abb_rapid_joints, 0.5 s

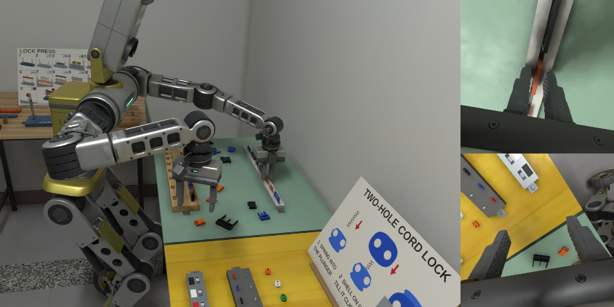R joints 139 77 -127 104 -78 99 -56, 381 -410 222, 0 -1 -100, -98 17 0, 70. L joints 85 1 -103 30 -81 79 -47, 604 85 32, 0 0 -100, 97 24 0, 17. Torso joints 331. Base. Camera 454 -1239 790, 0 89 -45, 100 3 7
T_ROB_R: MoveAbsJ [139.4,76.5,-126.7,103.5,-77.5,99.1,-55.6], vmax, fine, tool0;
T_ROB_R: g_MoveTo 70.0;
T_ROB_L: MoveAbsJ [84.8,0.7,-103.3,30.3,-81.0,78.6,-46.6], vmax, fine, tool0;
T_ROB_L: g_MoveTo 16.9;
Set_torso [331.2];
Set_base [0.0,0.0,0.0];

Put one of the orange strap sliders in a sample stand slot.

T_ROB_L: MoveAbsJ [86.4,1.6,-102.9,32.2,-80.8,79.8,-45.7], vmax, fine, tool0;
T_ROB_L: g_MoveTo 0.0;
Set_base [-0.2,0.0,0.0];
